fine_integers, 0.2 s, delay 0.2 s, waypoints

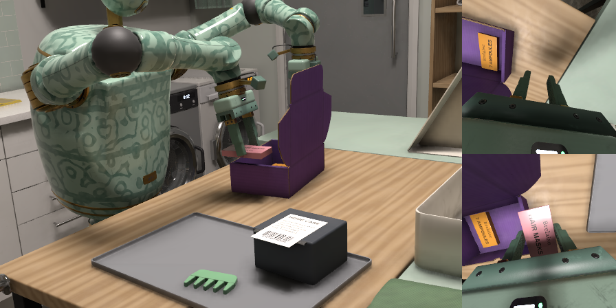R 491 -64 124, 26 -2 -96, -2 -100 1, 57. L 491 290 160, 0 0 -100, -1 100 0, 34. Base. Camera 1077 -1191 459, -47 84 -26, 88 47 -6
49066,-6432,12441,30974,-215,4130,5739,49073,29000,15961,-104,31375,-63,3385,0,0,0

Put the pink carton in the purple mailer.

50082,3476,9944,30975,-705,4160,5370,49020,28976,15966,-242,31376,-66,3385,-2,35,-1
